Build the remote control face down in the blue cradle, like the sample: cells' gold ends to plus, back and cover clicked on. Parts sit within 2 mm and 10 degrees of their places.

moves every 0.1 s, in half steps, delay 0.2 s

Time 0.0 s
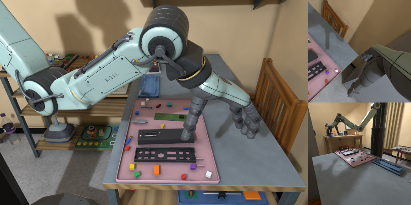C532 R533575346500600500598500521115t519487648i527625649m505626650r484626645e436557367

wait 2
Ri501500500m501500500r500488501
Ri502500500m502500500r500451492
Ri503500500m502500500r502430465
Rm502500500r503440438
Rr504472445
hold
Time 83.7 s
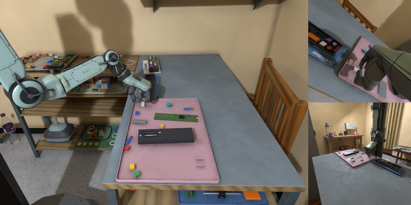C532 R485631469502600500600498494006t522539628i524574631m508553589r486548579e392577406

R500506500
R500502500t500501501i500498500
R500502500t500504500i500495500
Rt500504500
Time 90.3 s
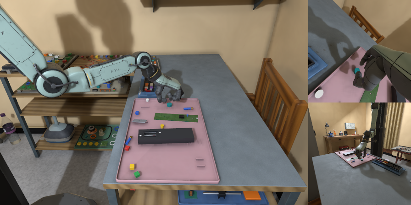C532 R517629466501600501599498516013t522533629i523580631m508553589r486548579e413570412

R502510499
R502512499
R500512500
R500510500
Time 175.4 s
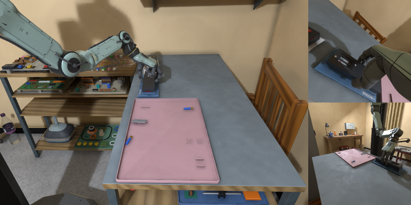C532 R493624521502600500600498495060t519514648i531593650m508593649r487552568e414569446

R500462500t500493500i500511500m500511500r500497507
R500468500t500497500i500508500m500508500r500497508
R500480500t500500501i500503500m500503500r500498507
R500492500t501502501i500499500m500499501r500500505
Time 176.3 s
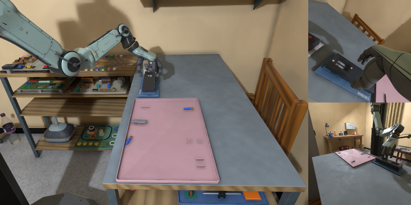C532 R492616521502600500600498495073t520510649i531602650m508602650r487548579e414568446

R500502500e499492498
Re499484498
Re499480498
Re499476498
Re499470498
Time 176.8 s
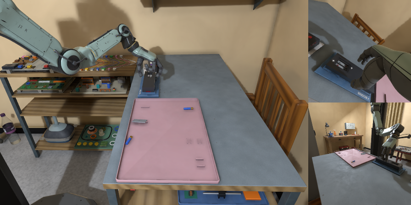C532 R492616521502600500600498495072t520510649i531602650m508602650r487548579e414566446

Re499466498
Re499464498
Re500462500
Re500460500
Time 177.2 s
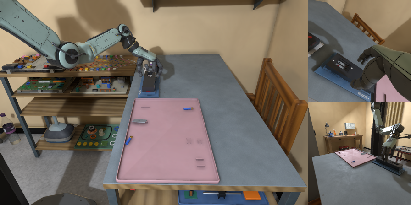C532 R492616521502600500600498495072t520510649i531602650m508602650r487548579e414560446

Re501458502
Re501456504
Re503456503
Re504456505
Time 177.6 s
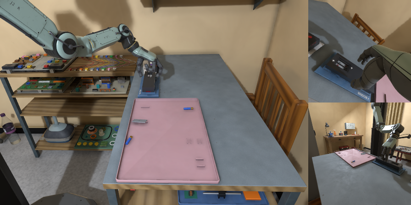C532 R492616521502600500600498495072t520510649i531602650m508602650r487548579e414551446

Re504456505
Re504460505
Re504468505
R500498500e504476505
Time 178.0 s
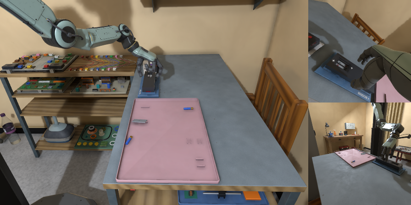C532 R492616521502600500600498495072t520510649i531602650m508602650r487548579e415541447

Re503482503
hold
hold
hold
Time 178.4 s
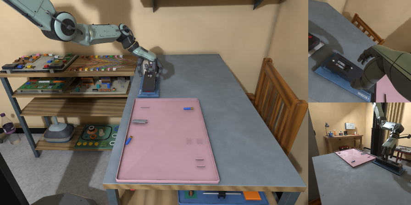C532 R492616521502600500600498495072t520510649i531602650m508602650r487548579e416535449

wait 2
Rt499497500i498504501m499492497
Rt500490501i495512502m498473486
Rt500482500i493517500m499455461
Rt500481498i492517497m500461453
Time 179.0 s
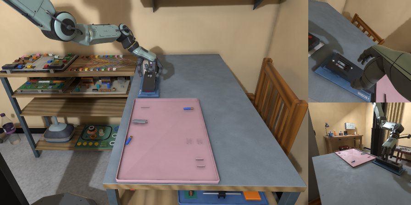C532 R492616521502600500600498495072t520510649i531603650m508600650r487548579e416535449

Rt500487498i493511497m502480461
Ri496506498m501496478
Rm501499489
hold
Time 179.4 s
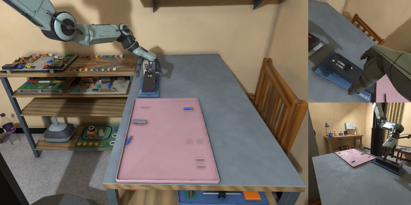C532 R492616521502600500600498495080t519489648i521624649m507553601r487548579e416535449

R499498498t500502501i500498501
R499490496500502500500t500505501i500496501
R499484490500506500500t500508501i500493500
R495486474500512500500t500510501i499491500
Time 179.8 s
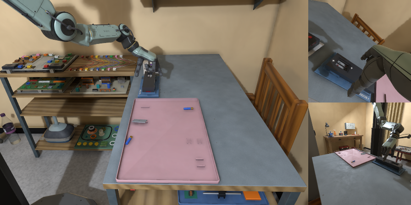C532 R492616521502600500600498495080t519487648i520622649m508552590r487548579e416535448

R493494454500520500500t500510501i499490500
R489498436500530500500i500490500
R487498426500536500500t500504499i500489499
R488500422498536501500t500503498i500489493
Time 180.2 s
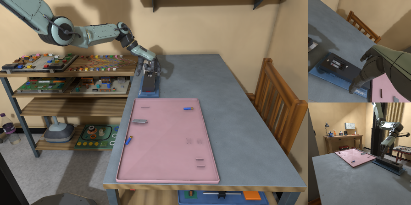C532 R492613515502600500599498486064t519498650i519611650m508552590r487548579e413539444

R488500422498536501500t500506499i501490487
R488500422498538501500t500508499i502491483
R486502422498538501500t500509495i502494489
R486502422498538501500t500510488i501497493
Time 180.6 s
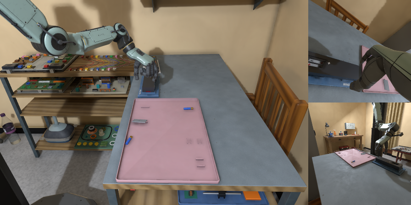C532 R489613499502600500591498460050t520505649i520596643m508552590r487548579e410545436

R488500422498538501500t502511482i501497498
R488500422498538501500t502510485
R488500422498538501500t500504500i501495499m500500499
R488502422498538501500t500512501i502487496m500500497r500501497
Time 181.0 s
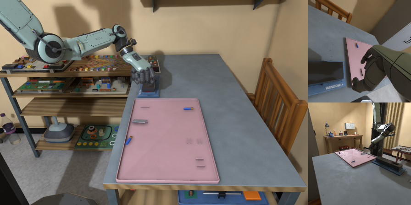C532 R486613481502600500576498435033t521519638i522589631m508552590r487548579e407549430

R486502422498538501500t500500497i499501500m499500500r500500501
R487502424498536501500t501502496i499500500m499500500r500500501
R489504424498536501500t501496496i499508502m500500501
R488504422500538500500
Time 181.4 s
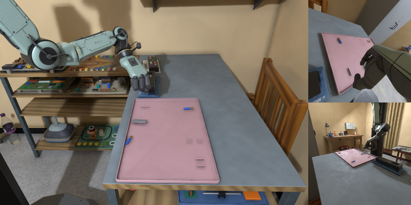C532 R483613464502600499555498416018t521529633i523580628m508552588r487549578e406552423

R488506422502538499500
R489506424501538497500
R489508424499536498500
R489508425501536497500
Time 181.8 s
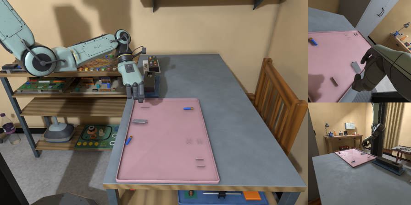C532 R480614447502600500529500404026t522525629i522588630m508552589r487548580e404554416

R489510424503538497500
R489514425503538497500
R489522424502536499500
R489528424501536502500
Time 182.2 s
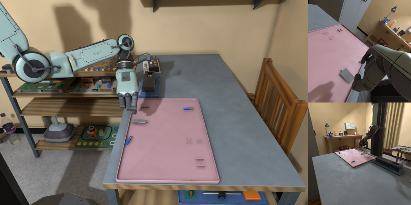C532 R478616430504600501501501400026t522525629i522588630m508552589r487548580e402556409

R487536424498534505500
R487538437496530506500
R490536453498522505500
R493530473498512505500
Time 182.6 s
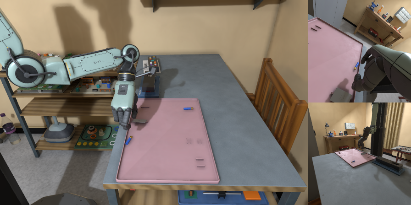C532 R475622413504600501473502404026t522525629i522588630m508552589r487548580e401557404

R495522487496506506500
R497510497
hold
hold
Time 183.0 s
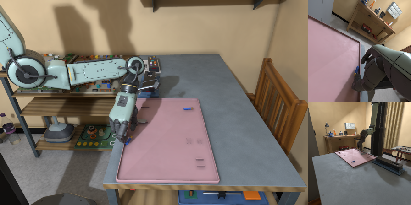C532 R473629406499600499462499407026t522525629i522588630m508552589r487548580e404556403

R500500500
R502504499
R502508499500498500500
R502512499
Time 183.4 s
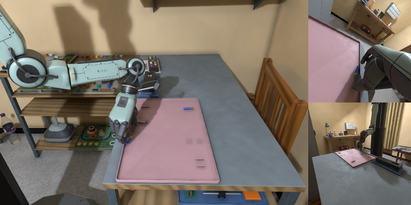C532 R473629406499600498462498407026t522525629i522588630m508552589r487548580e404556403

R500516500
R500514500
R500510500
R500506500
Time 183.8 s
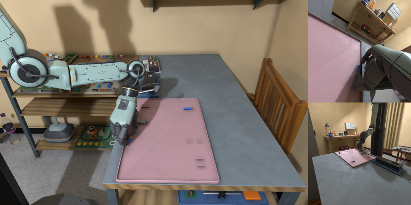C532 R473632406499600498463498407026t522525629i522588630m508552589r487548580e405556404

R500504500
hold
hold
Rt500502500i500498500
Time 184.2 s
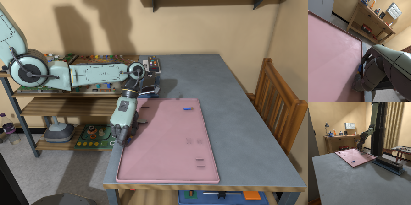C532 R473634406499600498463498407026t522525629i522588630m508552589r487548580e405556404

Rt500505500i500495500
hold
Rt500504500i501495500
Rt500500499i500498499
Rt500502499i500497499m500500497r500500497
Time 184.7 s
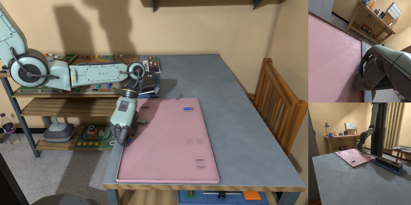C532 R473634406499600498463498407022t522528629i522585631m508552589r487548580e405556404

Rm500500496r500500496
Rt500504499i500497499
Rm500500496r500500497
Rm500500496r500500497
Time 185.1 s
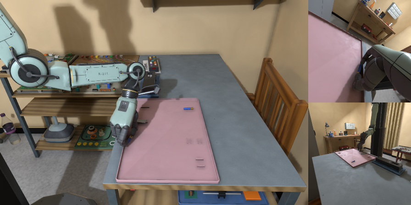C532 R473634406499600498463498407022t522527629i522585631m508552586r487548577e405556404

Rr500500497
Rm500501497r500501497
R500492500
R501482502
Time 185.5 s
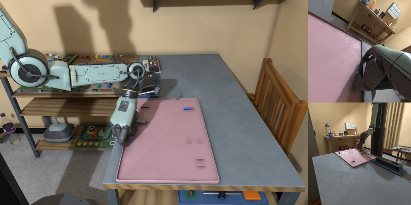C532 R473634406499600498463498407022t522527629i522585631m508552582r487548573e405556404

R501474508499494498500
R503464520499484498500
R508448542500468500500
R511432564500452500500
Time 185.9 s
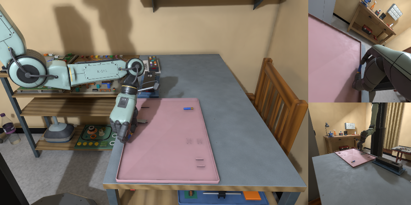C532 R474629407500600498466498406023t522527629i522585631m508553580r487549571e404556403

R512424578500440500500
R513422587500434500500
R514422588500432500500
R515424588500432500500
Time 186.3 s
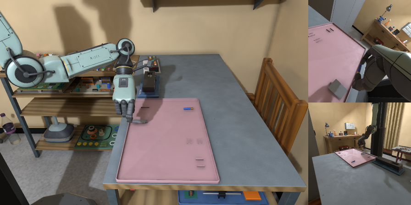C532 R476614422501600498504498400023t522527629i522585631m508553580r487549571e399557405

R516436590500432500500
R516452590500432500500
R516472590500430500500
R515490588502432499500
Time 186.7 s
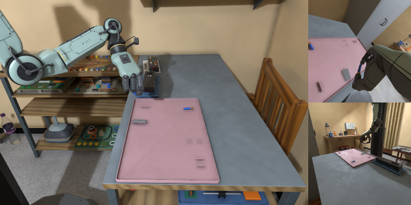C532 R479599441501600498553498415023t522527629i522585631m508553580r487549571e397557408

R515500588503432501500
R516500590503430501500
R516500590502432499500
R514500590502432499500
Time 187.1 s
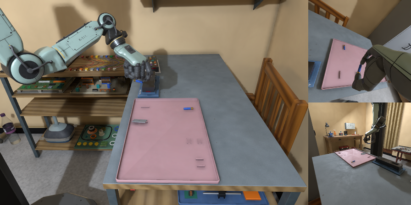C532 R482596458501600498585498447023t522527629i522585631m508553580r487549571e396557410

R514502588504430499500
R515502588504430499500
R517500587503432501500
R518500589503432501500
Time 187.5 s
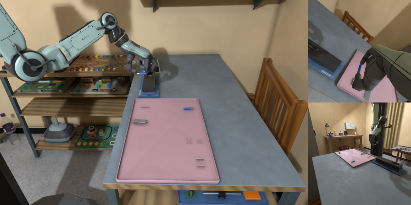C532 R485596481502600499600498504023t522527629i522585631m508553580r487549571e397556412

R516500590504432501500
R516500590504432499500
R516500590504432499500
R517500587504434501500
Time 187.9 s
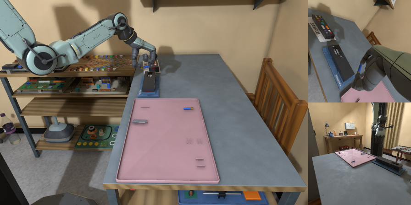C532 R489596500501600499585499553023t522527629i522585631m508553580r487549571e404553418

R517498579503438501500
R515500573503442501500
R512500566503450501500
R511498556503458501500
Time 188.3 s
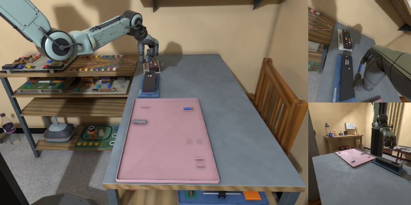C532 R492596519501600500550499587023t522527629i522585631m508553580r487549571e417546429

R511498549503462501500
R509500544503466501500
R508500535503472501500
R507500525503480501500
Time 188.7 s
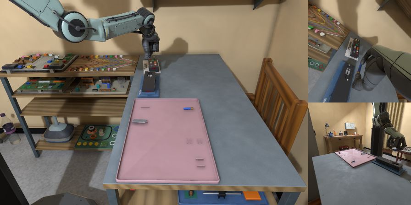C532 R494596531501600501519499598023t522527629i522585631m508553580r487549571e429534440

R504498511503490501500
hold
hold
R500500500
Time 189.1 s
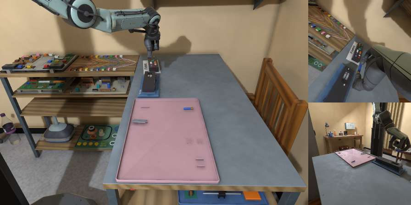C532 R495596536500600502506498600023t522527629i522585631m508553580r487549571e436524446

hold
hold
R500502500
R499510498e500506500
